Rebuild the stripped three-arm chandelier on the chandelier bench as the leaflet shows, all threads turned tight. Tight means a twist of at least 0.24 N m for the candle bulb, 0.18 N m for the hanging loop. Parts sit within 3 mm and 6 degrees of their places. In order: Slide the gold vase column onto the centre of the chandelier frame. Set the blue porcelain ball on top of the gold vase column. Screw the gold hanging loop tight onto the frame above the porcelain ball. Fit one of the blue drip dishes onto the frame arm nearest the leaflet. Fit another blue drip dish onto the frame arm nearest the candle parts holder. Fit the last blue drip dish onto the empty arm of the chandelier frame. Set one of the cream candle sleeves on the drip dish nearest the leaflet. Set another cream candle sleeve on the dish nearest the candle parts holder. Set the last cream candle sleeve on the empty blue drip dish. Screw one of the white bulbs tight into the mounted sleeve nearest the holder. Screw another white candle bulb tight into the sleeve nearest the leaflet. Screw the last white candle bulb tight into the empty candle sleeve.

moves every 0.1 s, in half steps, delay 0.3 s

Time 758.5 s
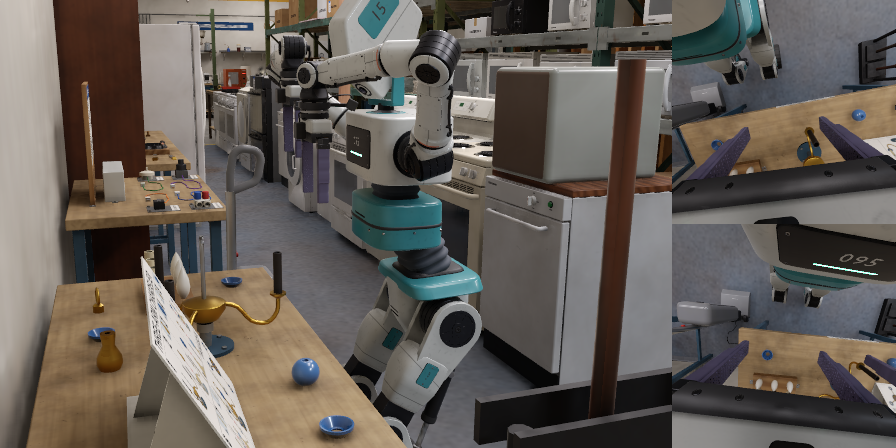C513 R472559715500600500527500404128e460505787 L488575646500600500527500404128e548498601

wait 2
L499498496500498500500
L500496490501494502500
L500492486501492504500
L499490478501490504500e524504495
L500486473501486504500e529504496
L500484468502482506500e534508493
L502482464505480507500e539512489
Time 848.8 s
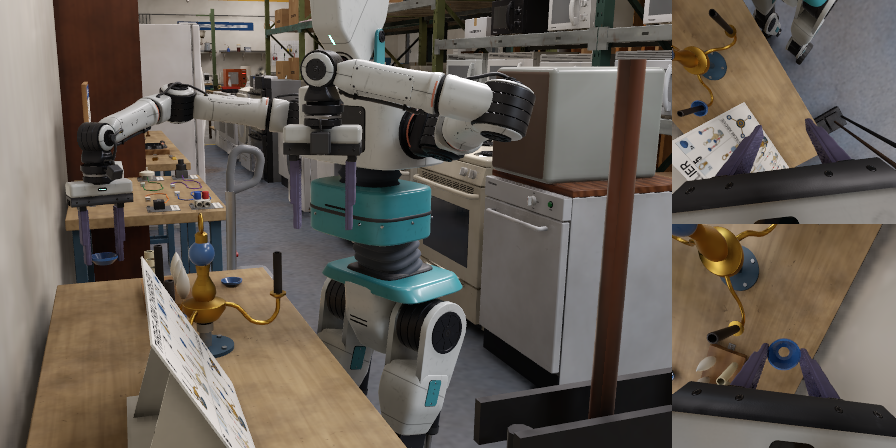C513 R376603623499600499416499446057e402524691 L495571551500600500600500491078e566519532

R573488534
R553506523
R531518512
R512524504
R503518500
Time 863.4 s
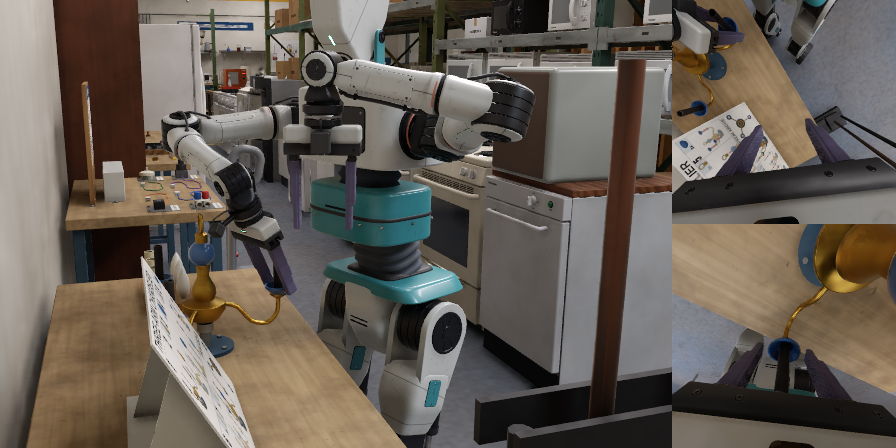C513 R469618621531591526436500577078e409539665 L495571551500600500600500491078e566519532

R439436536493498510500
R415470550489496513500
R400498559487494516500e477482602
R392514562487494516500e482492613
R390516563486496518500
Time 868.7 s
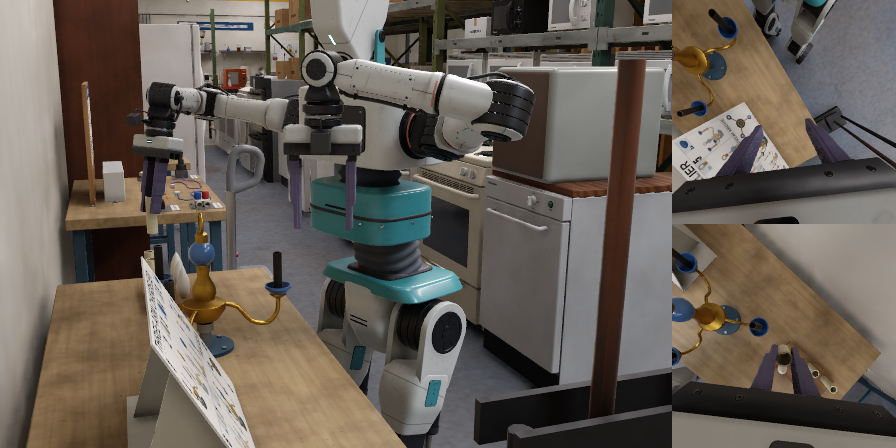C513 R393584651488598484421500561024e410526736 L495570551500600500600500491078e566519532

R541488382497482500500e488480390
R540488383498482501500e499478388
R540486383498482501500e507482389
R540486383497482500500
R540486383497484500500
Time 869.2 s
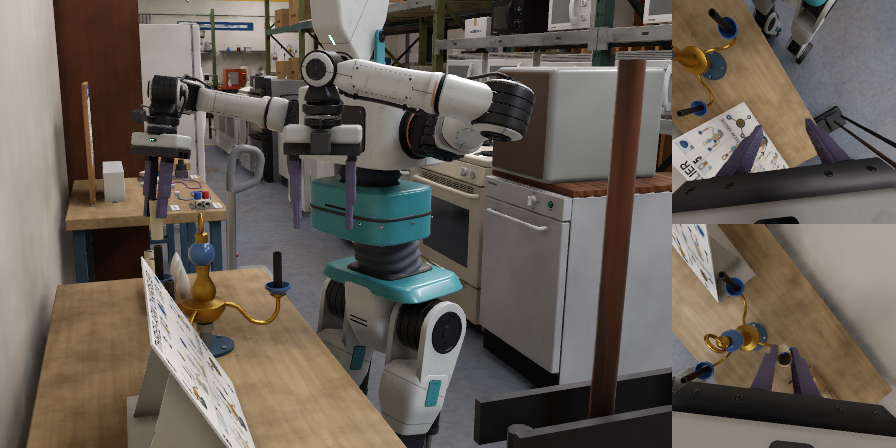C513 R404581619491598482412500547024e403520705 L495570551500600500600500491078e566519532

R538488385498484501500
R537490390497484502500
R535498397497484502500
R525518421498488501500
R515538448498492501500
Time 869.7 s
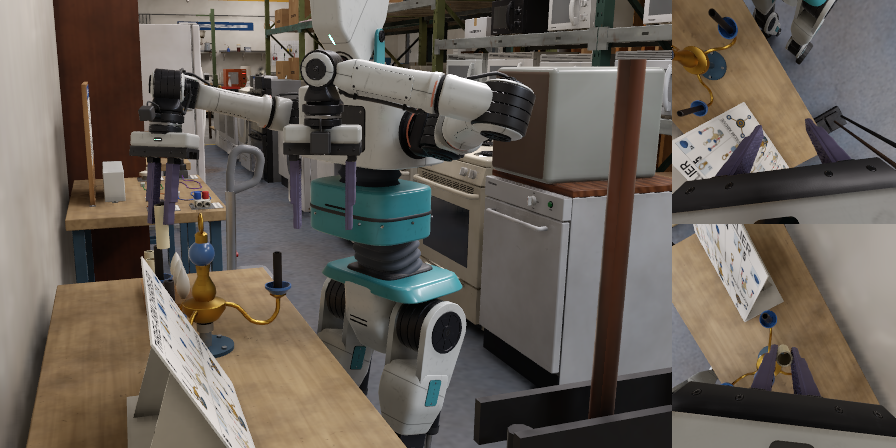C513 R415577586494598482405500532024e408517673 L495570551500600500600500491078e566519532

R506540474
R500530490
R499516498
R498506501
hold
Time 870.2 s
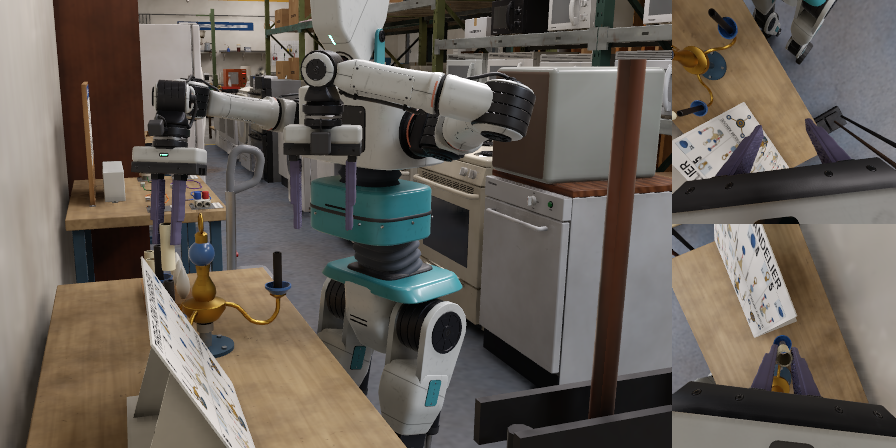C513 R422583568495598481403500522024e417521655 L495571551500600500600500491078e566519532

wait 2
R500502500
R501506502
R501508502
R498508501
R500510500
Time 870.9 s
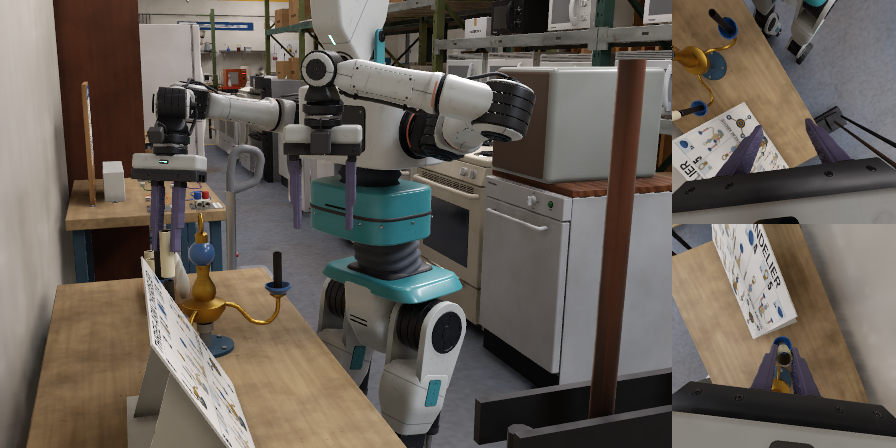C513 R422585567495598480403500523024e417522656 L495570551500600500600500491078e566519532

R500510500
R500510500
R500510500
R500508500
hold
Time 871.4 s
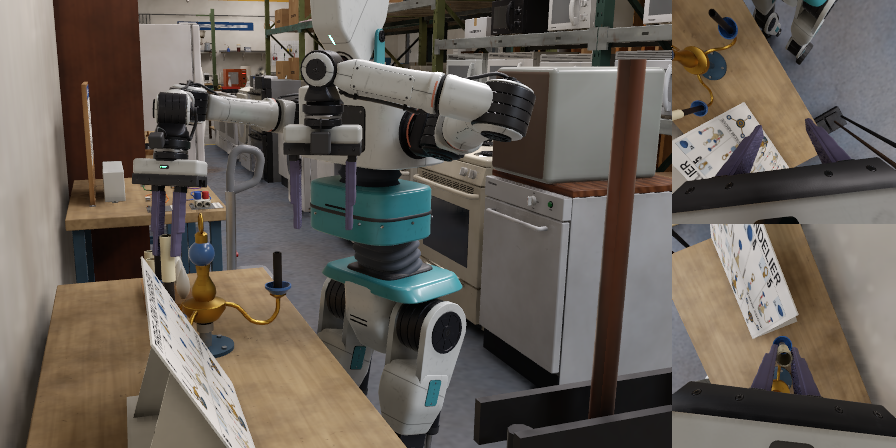C513 R422588568495598480403500523024e416523656 L495571551500600500600500491078e566519532

hold
hold
R500516500
R500536500
R500554500
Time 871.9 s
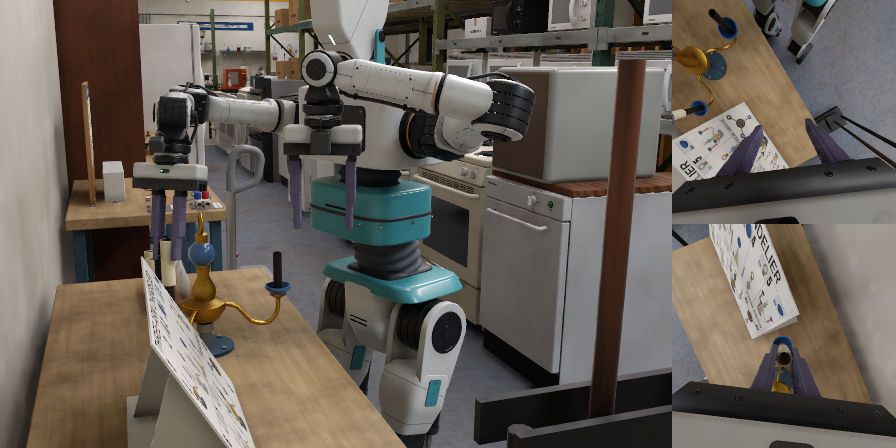C513 R422589568495598480403500522024e416524656 L495570551500600500600500491078e566519532

R500564500
R500562500
R500552500
R500536500
R500522500
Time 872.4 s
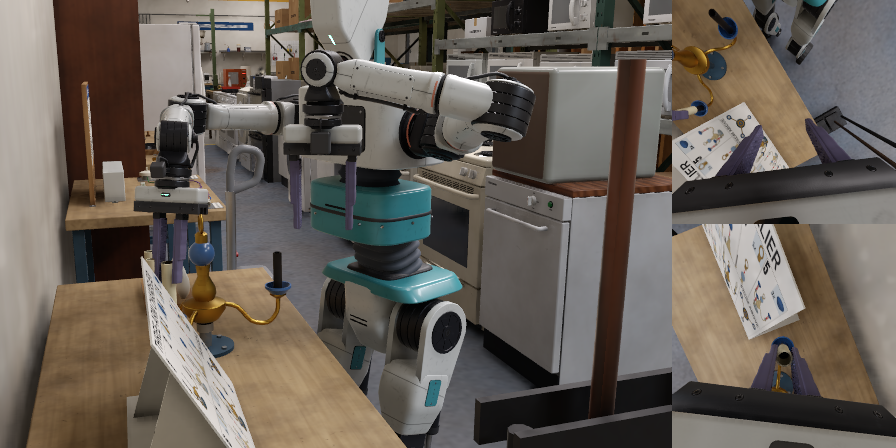C513 R422602568495598480403500522024e416529655 L495570551500600500600500491078e566519532

R500510500
R500502500499500498521
hold
hold
hold
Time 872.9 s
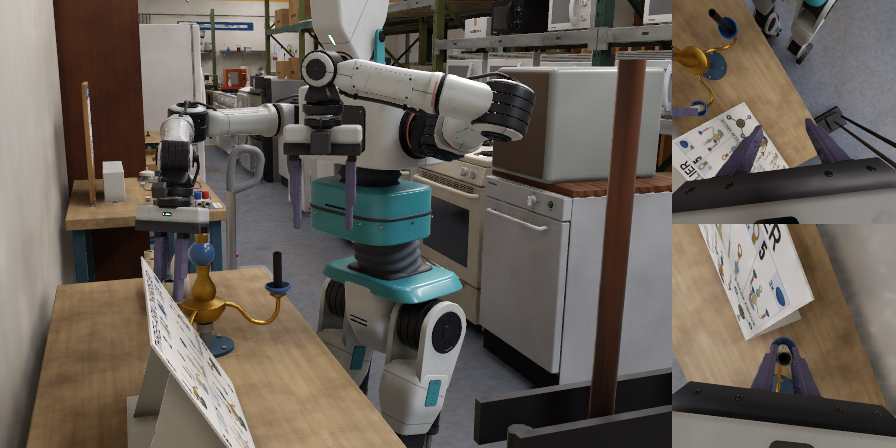C513 R422609568495598480403500523024e416534655 L495570551500600500600500491078e566519532

hold
hold
hold
hold
R500472500
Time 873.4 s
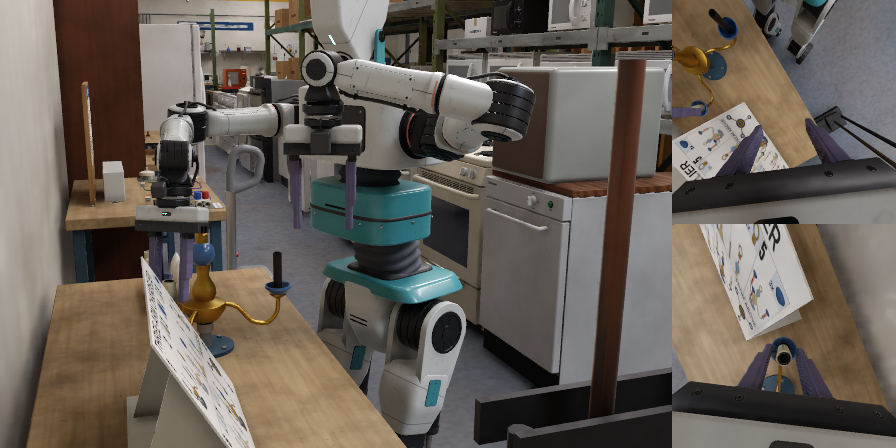C513 R422609568496598480403501522045e415534655 L495570551500600500600500491078e566519532

R498440501
R497408507
R494394519503500500504
R485408545503504500500
R476436573504508499500e472456561
R466472600506510498500
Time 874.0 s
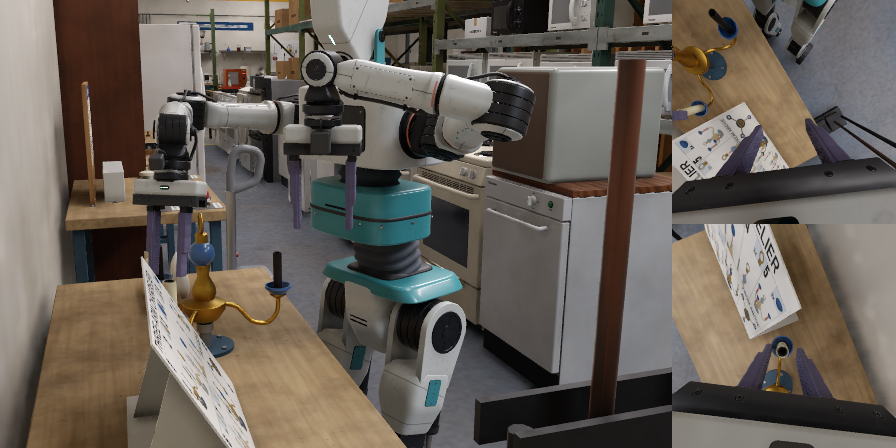C513 R421594569496598479403500523045e415528657 L495571551500600500600500491078e566519532

R459500618506510498500
R458518623508510497500
R458522623508512497500
R458524623508512497500
R457524626508512497500
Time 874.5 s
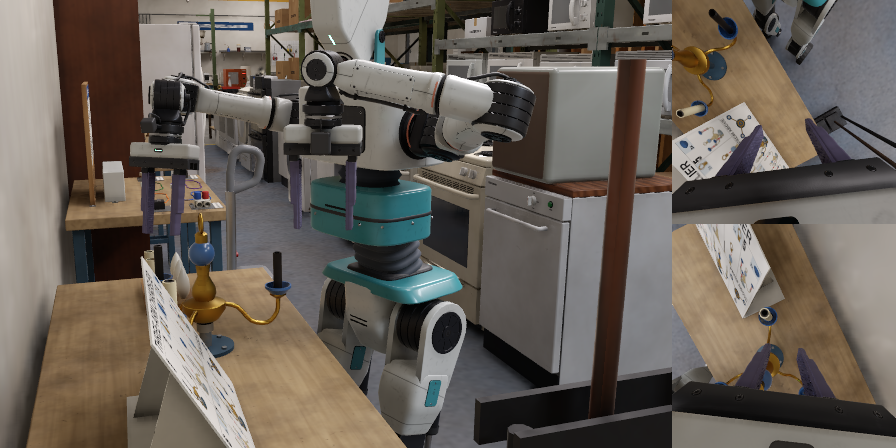C513 R413583594494598483405500530049e407519676 L495571551500600500600500491078e566519532

R457526626509512496500
R459526625509510496500
R459524625508510497500e516514609
R458522623508512497500e523514601
R459522622507512495500e531518598
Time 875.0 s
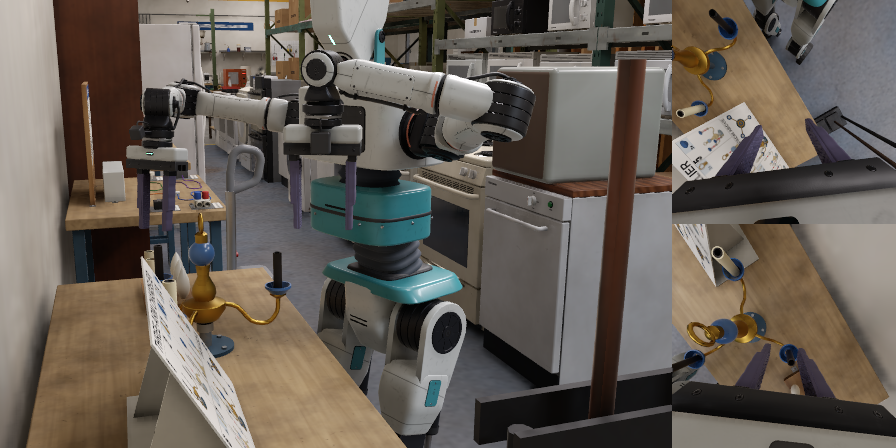C513 R401589628495599490409500541049e402523707 L495570551500600500600500491078e566519532

R459522622507512495500
R459522622508512497500
R458526621508512497500
R461544611508510497500
R466566598506508498500
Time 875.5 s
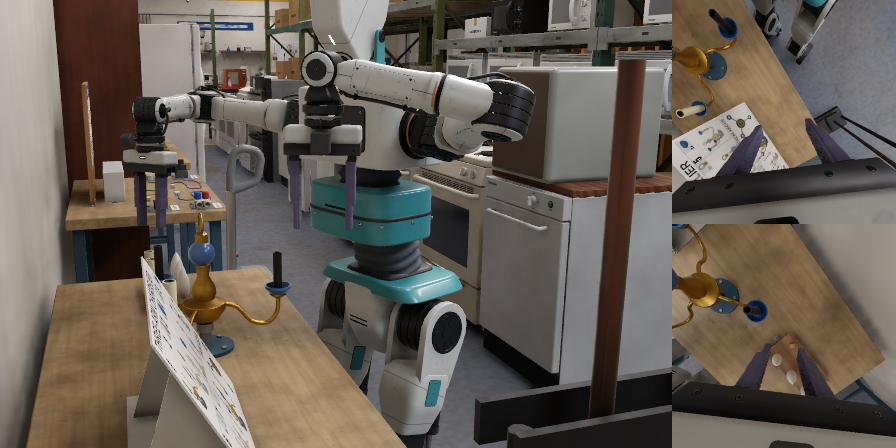C513 R390595662498600495414501551049e410529736 L495571551500600500600500491078e566519532

R475582569504506499500
R487584541503504500500
R494566516
R498542504
R500518500
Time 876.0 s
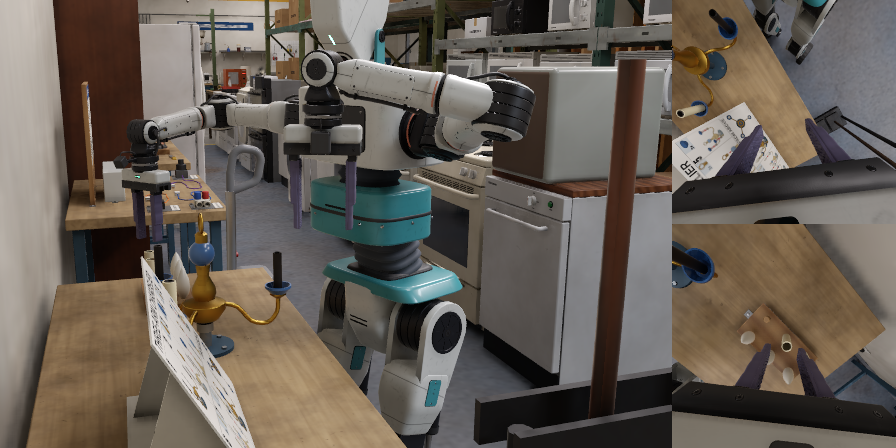C513 R381612687501600500418501557049e420534751 L495570551500600500600500491078e566519532

R500504500
R500500500
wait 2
R500518500
R500536500
R501548502
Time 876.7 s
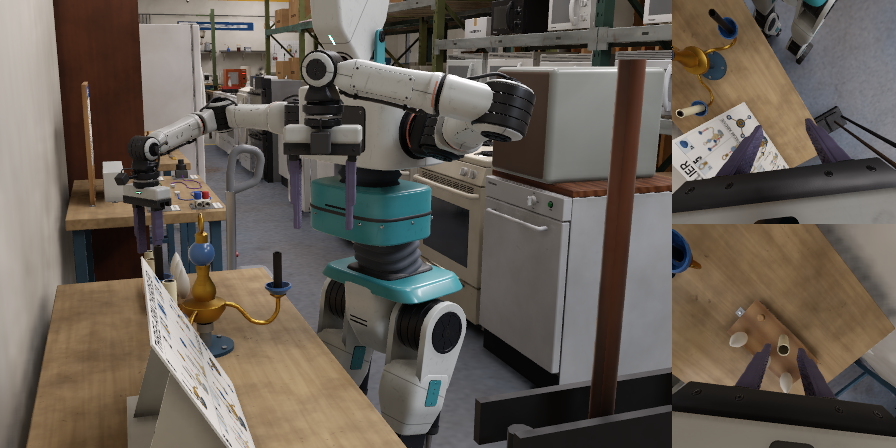C513 R381619689500600500418500557049e420536751 L495570551500600500600500491078e566519532

R501548502
R502538499
R502524499
R500512500
hold
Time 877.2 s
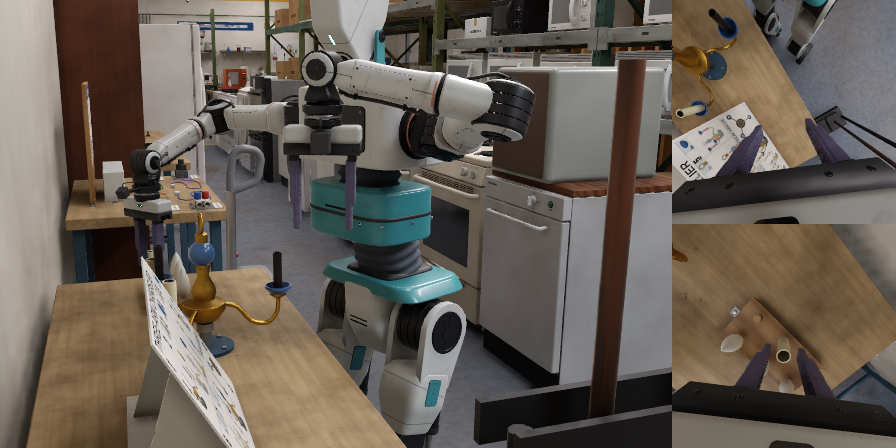C513 R381629689500600500418500558049e418537749 L495570551500600500600500491078e566519532

hold
hold
R500500500500502500469
hold
hold
hold
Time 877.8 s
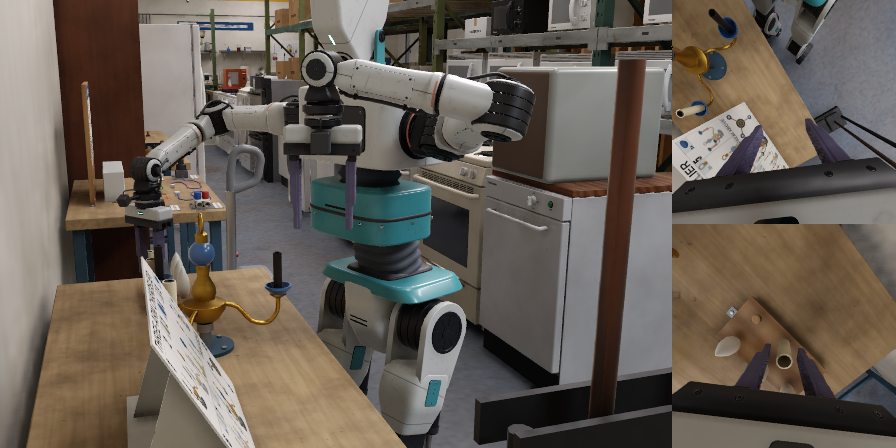C513 R381632689500600500418500557049e418538749 L495570551500600500600500491078e566519532

hold
hold
hold
hold
R500484500
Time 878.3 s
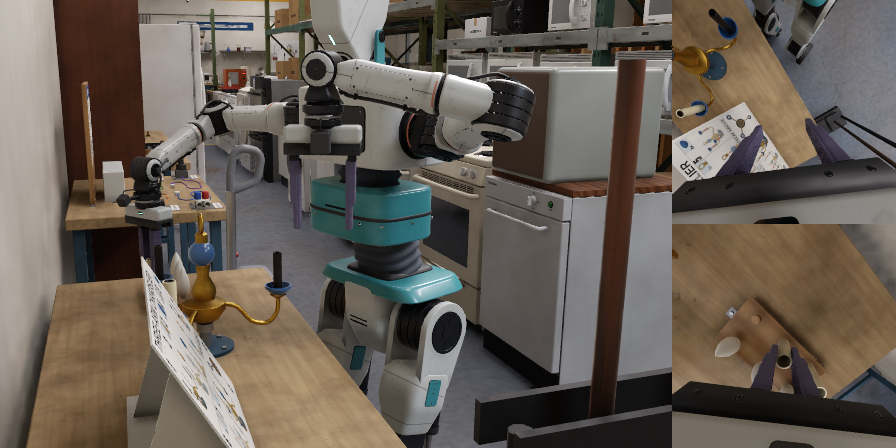C513 R381632689500600500419500558024e418538749 L495570551500600500600500491078e566519532

R500456500
R501430494
R505412487
R513410464e490482490 Le500500500
R525420428e472478464
R533430405e458476441
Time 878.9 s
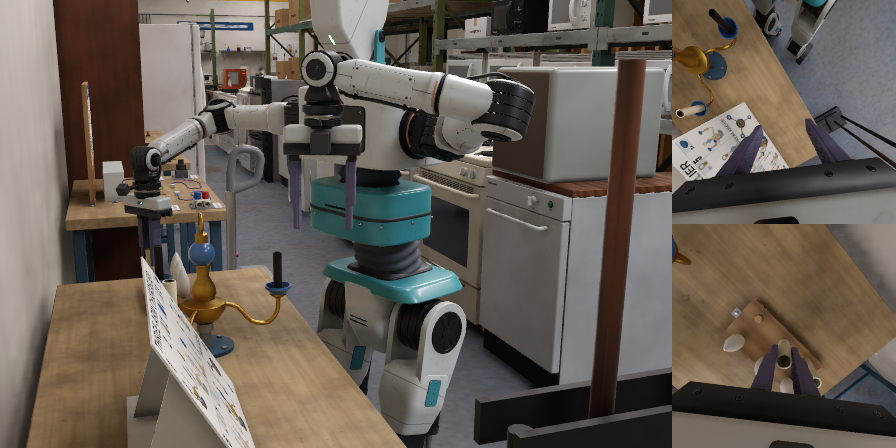C513 R381624688500600500419500558024e419537751 L495570551500600500600500491078e566519532

R537434397
R538432395
R540432393
R538432395
R536434398e476460411
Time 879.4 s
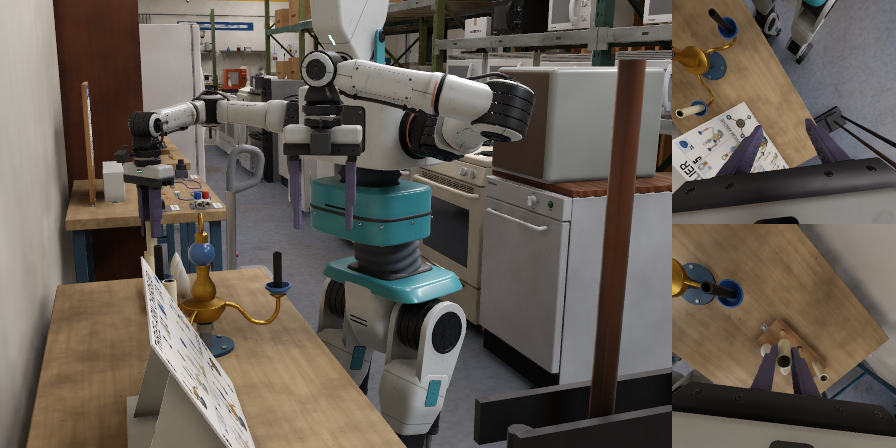C513 R388601669499600500419499558024e412531740 L495571551500600500600500491078e566519532

R531448412
R523470432
R515494455
R508516477
R503522493
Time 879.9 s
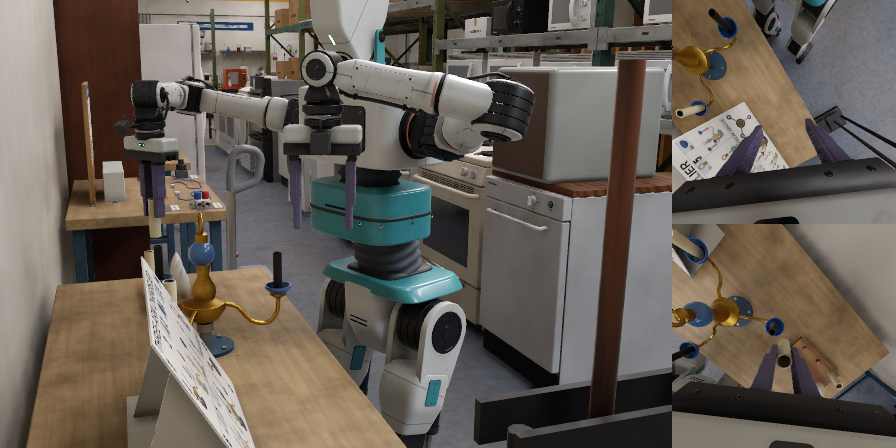C513 R398584641500600501419499558024e404521715 L495570551500600500600500491078e566519532

R502512499
R500502500
hold
hold
hold
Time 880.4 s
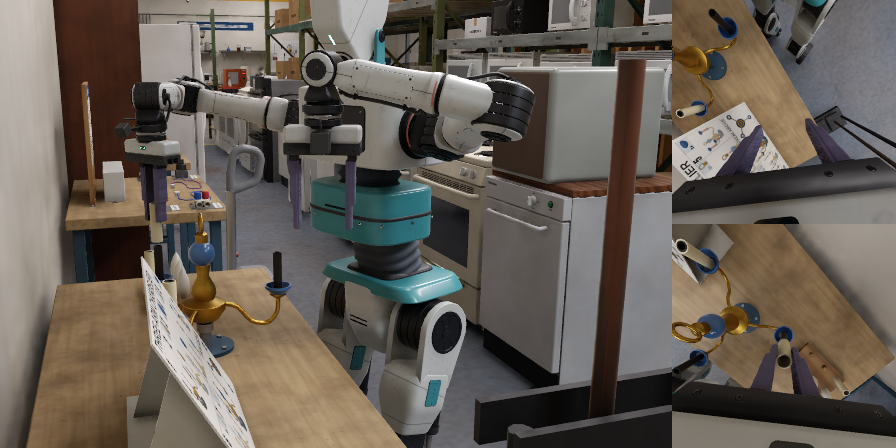C513 R400585634500600500419500558024e403521709 L495570551500600500600500491078e566519532

R500502500
R500506500
R501510502
R501510502
R500510500
R500510500
R500510500
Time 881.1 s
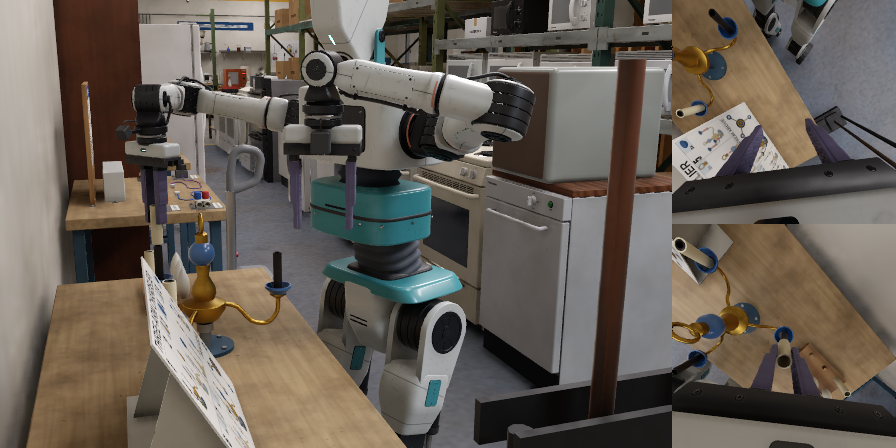C513 R400587634500600500419500558024e403522709 L495571551500600500600500491078e566519532

R500508500
R500506500
hold
hold
R500500500
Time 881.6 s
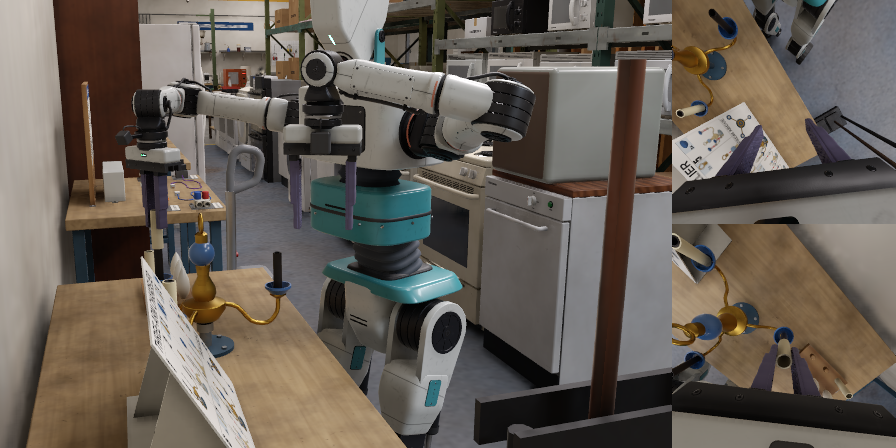C513 R400589634500600500419500558024e402523709 L495570551500600500600500491078e566519532

hold
R500510500
R500526500
R500544500
R500560500
R500564500
R500558500e498516501
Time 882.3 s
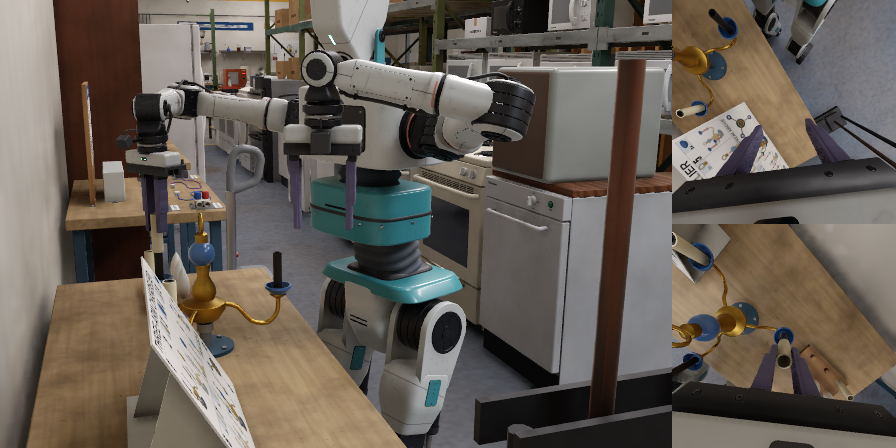C513 R400592634500600500419500558024e402524709 L495570551500600500600500491078e566519532

R499544498
R500528500
R500516500
hold
R500502500500500500521
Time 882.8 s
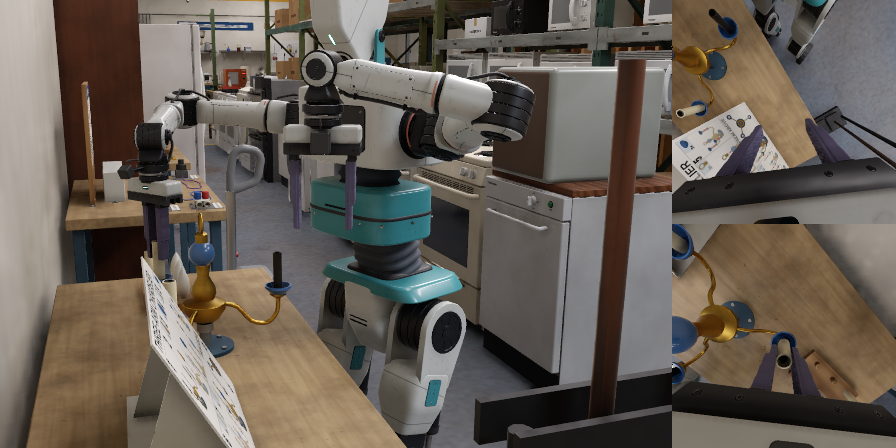C513 R400608634500600500419500558024e402530709 L495570551500600500600500491078e566519532

hold
hold
hold
hold
hold
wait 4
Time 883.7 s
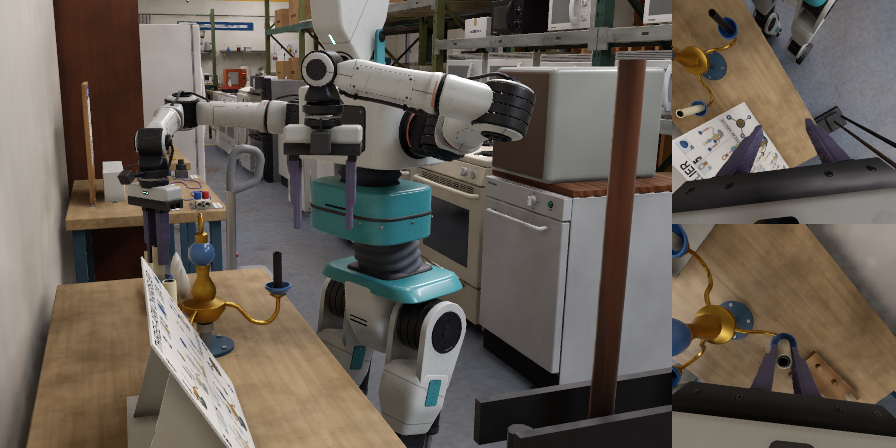C513 R400610634500600500419500558027e401530708 L495570551500600500600500491078e566519532

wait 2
R500470500
R501442502500500500504
R497430507
R493436517
R482466544
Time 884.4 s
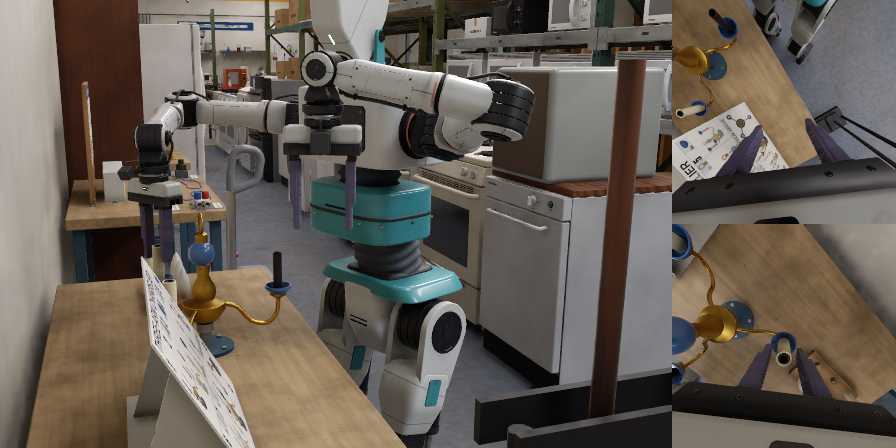C513 R400606634500600500419500558045e402530709 L495571551500600500600500491078e566519532

R475498575
R466520600
R459532615
R457534619
R457534619
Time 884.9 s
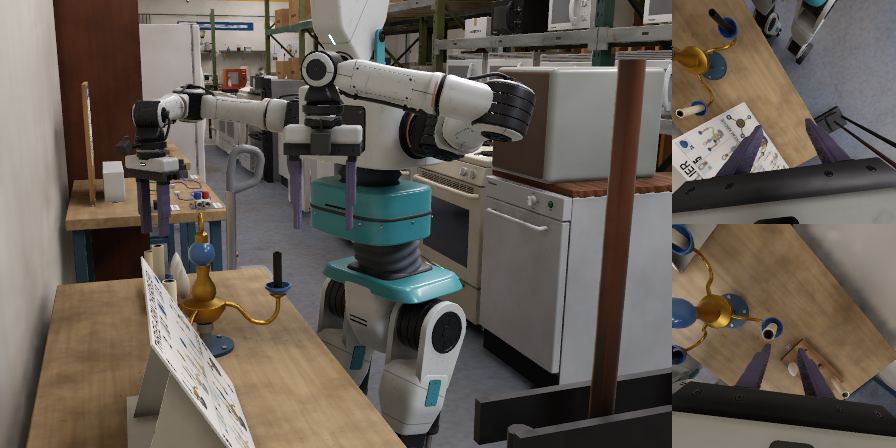C513 R396596647500600500419500558049e404527719 L495571551500600500600500491078e566519532

R458534621
R458532621
R457532619
R459534615
R465538599
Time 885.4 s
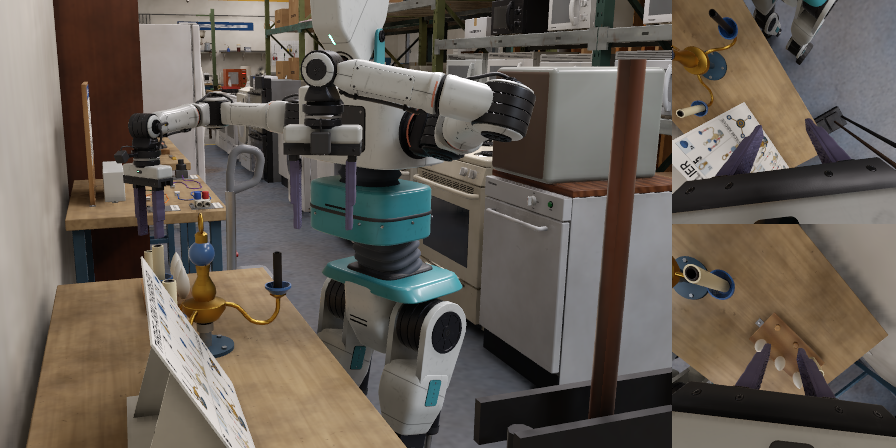C513 R384606680500600499419500558049e416533746 L495570551500600500600500491078e566519532

R473540576
R484538543
R494534516
R500520503
hold
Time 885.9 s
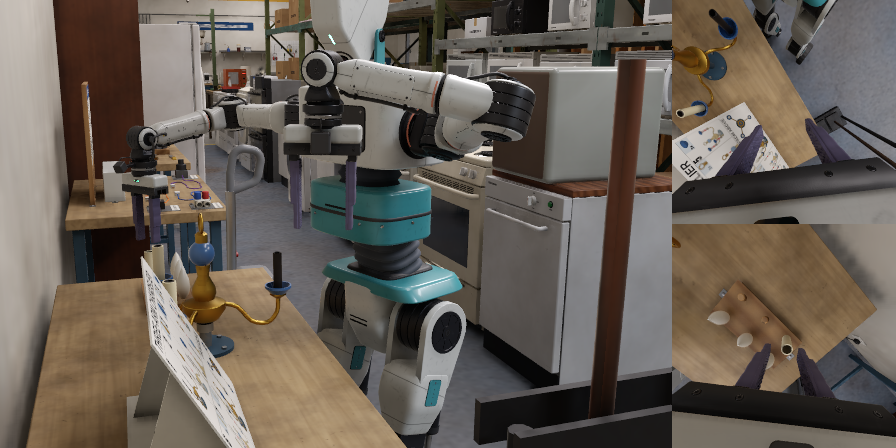C513 R375616707500600500419500558049e427536759 L495570551500600500600500491078e566519532

hold
hold
hold
R499516498
R500536500
R501548502
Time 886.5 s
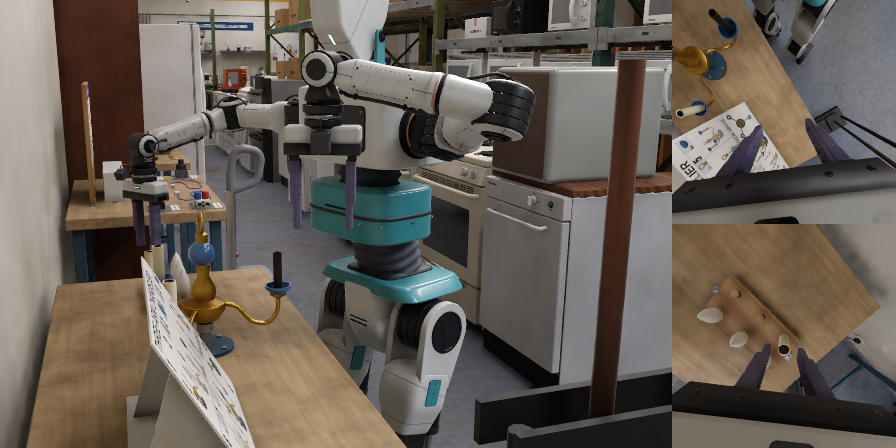C513 R375620708500600500419500558049e428536759 L495570551500600500600500491078e566519532

R501548502
R500538500500498500500
R500524500
R500512500
hold
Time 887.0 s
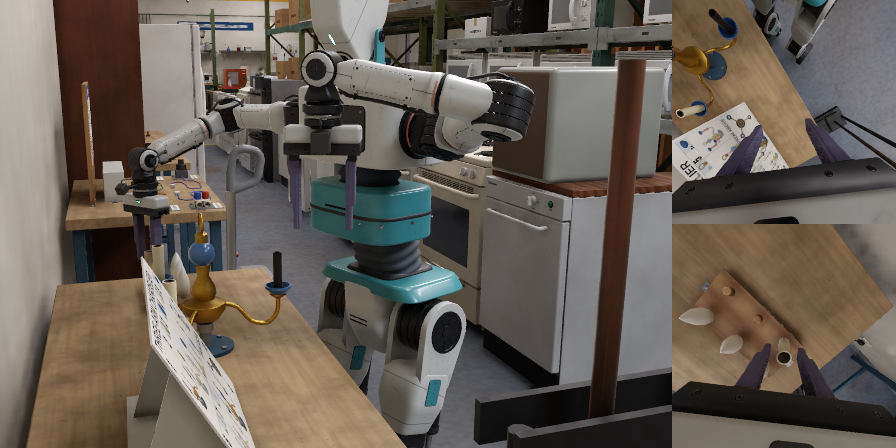C513 R375630708500600500419500558049e426536757 L495570551500600500600500491078e566519532

hold
hold
R500500500500500500469
hold
hold
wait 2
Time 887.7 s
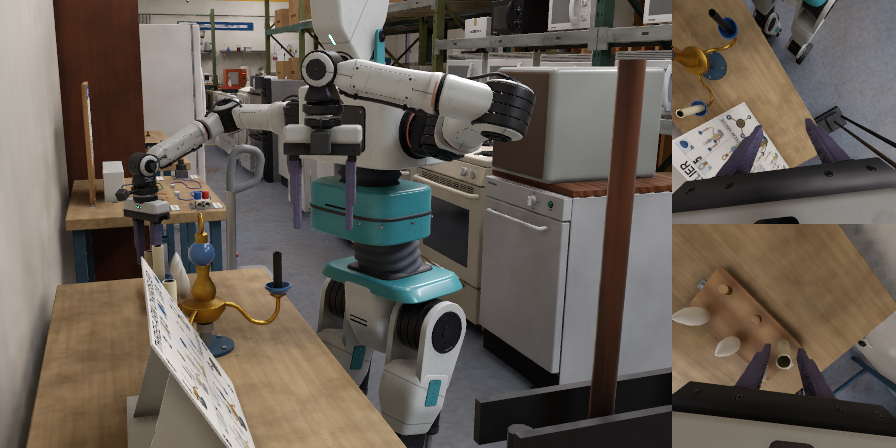C513 R375632708500600500418500557049e425537756 L495570551500600500600500491078e566519532

hold
R500484500
R500460500
R502432496
R509410491
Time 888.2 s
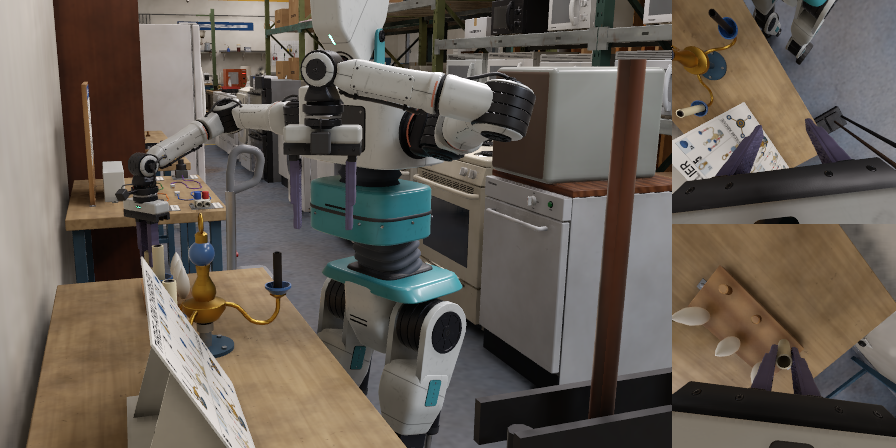C513 R375632708500600500418500557024e425537756 L495571551500600500600500491078e566519532

R525410477
R549430455
R570450436
R584464421
R590470416
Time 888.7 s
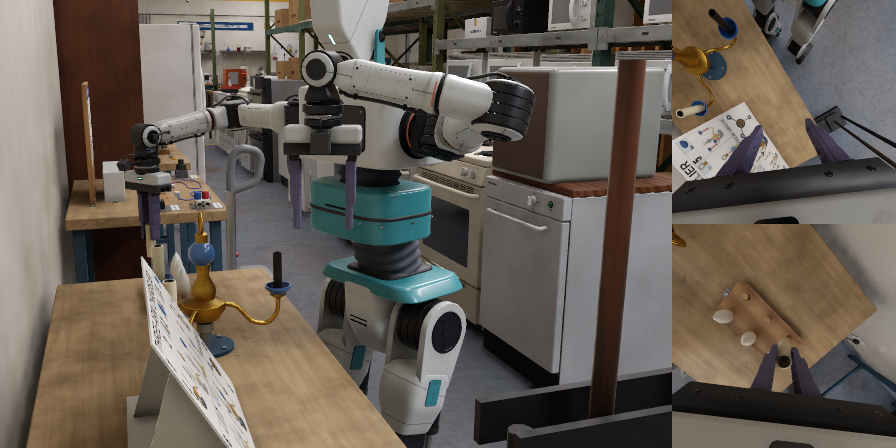C513 R379611704499600500418500557024e428535760 L495570551500600500600500491078e566519532

R590470416
R590470416
R592472415e452488446 Le500500500
R592470415
R590470416
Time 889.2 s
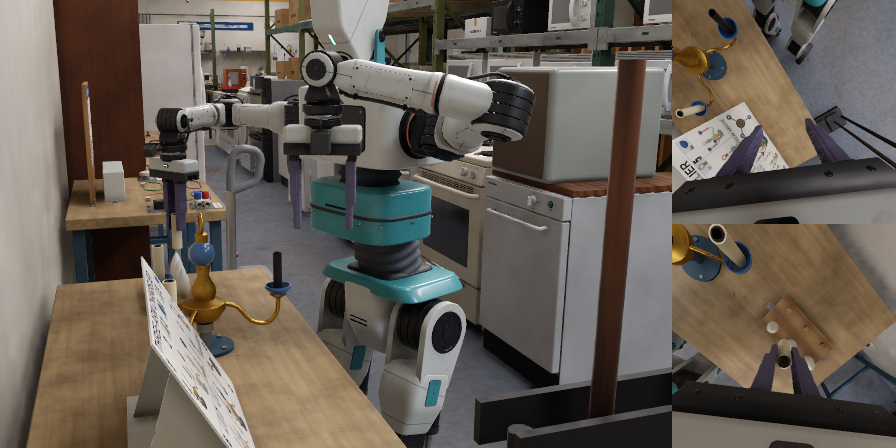C513 R402601682499600501418499557024e424535755 L495570551500600500600500491078e566519532

R592472415
R591470413e449470387
R589468415
R590468416
R591470413
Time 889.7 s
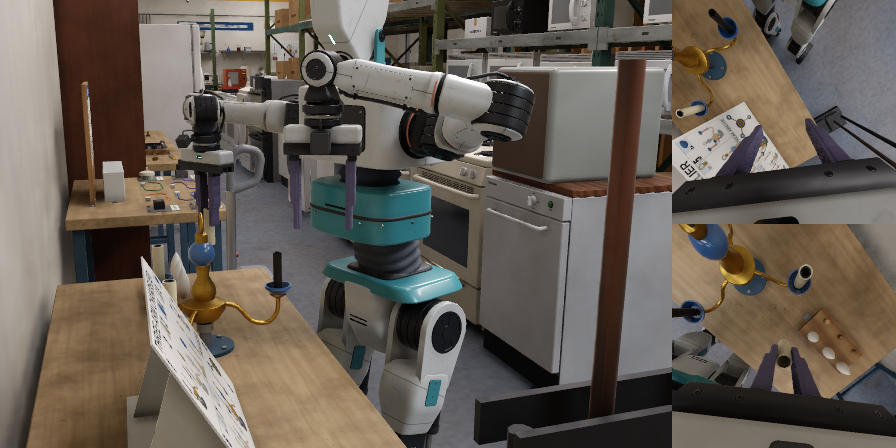C513 R427593659499600501418499557024e409531734 L495570551500600500600500491078e566519532

R591470413
R592470415e517462362
R589470417e530458376
R577480428e533470398
R558496444e530490422
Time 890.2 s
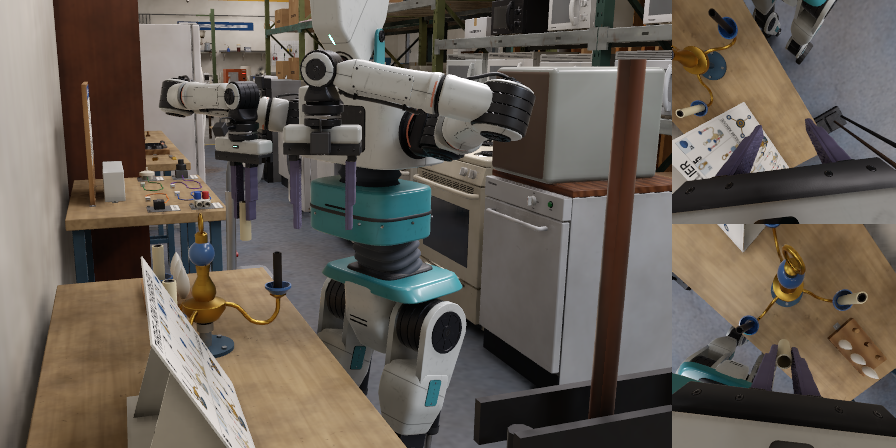C513 R452584636499600501418499557024e402521696 L495570551500600500600500491078e566519532

R538512463
R519524482
R505522494
hold
R499502498
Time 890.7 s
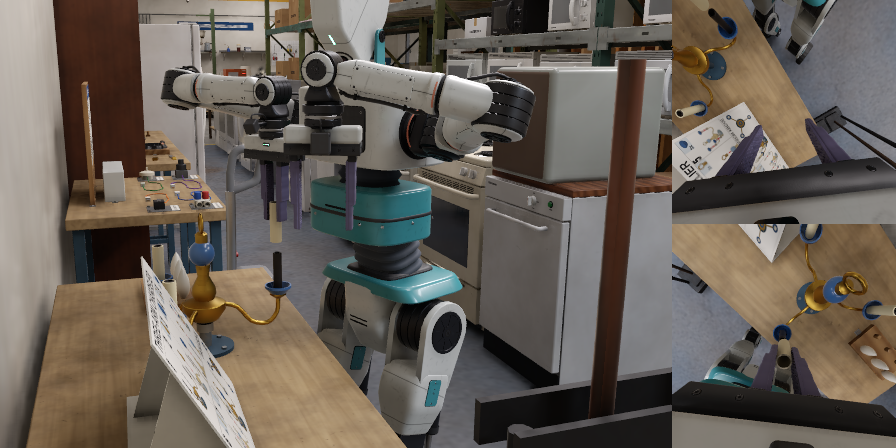C513 R468583620500600501418500558024e410515669 L495571551500600500600500491078e566519532

hold
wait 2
R500502500
R499506498
R499510498
R500510500
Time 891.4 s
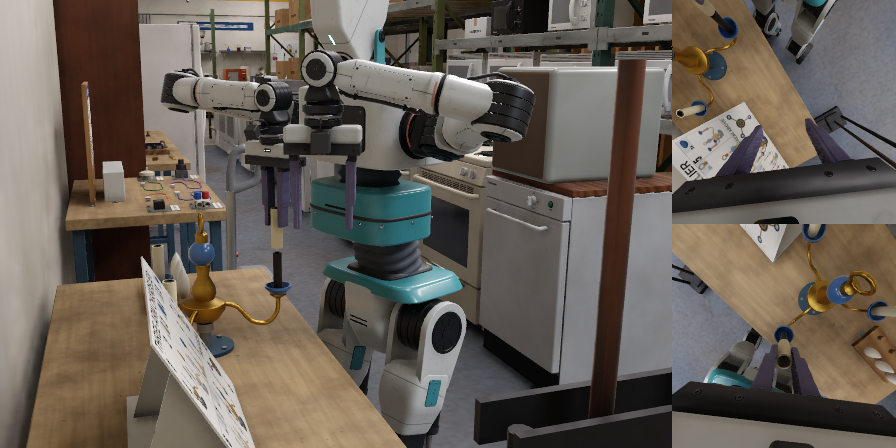C513 R468585620500600500418500557024e410517668 L495570551500600500600500491078e566519532

R500510500
R500510500
R500510500
R500510500
R500508500
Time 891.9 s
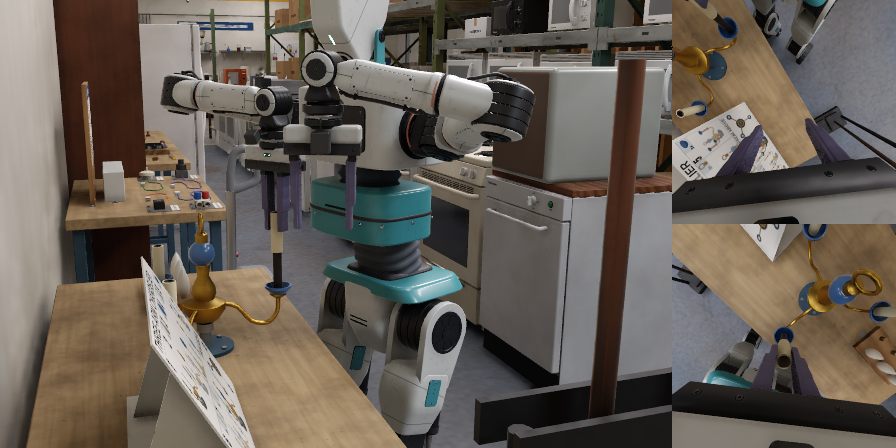C513 R468588620500600500418500557024e410518668 L495570551500600500600500491078e566519532

hold
hold
R500518500
R500538500
R500554500
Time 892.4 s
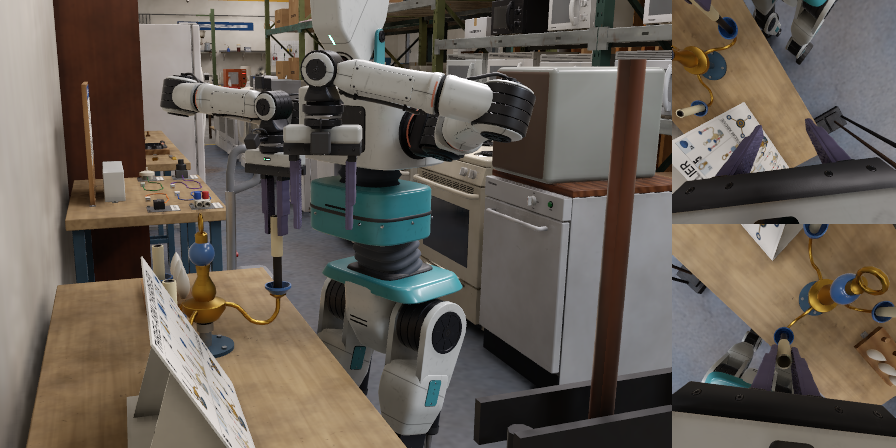C513 R468589620500600500418500557024e410519668 L495570551500600500600500491078e566519532

R500562500
R500560500
R500552500
R500536500
R502522499
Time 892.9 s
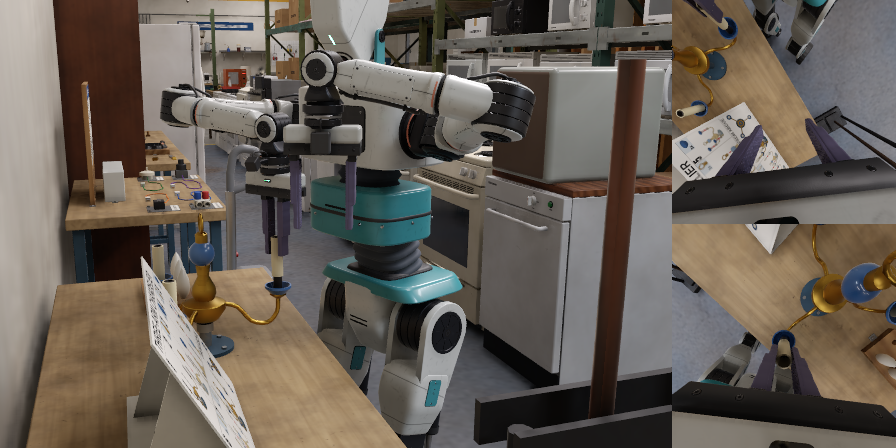C513 R468602620500600500418500557024e410525666 L495570551500600500600500491078e566519532

R502510499
R500502500500500500521
hold
hold
hold
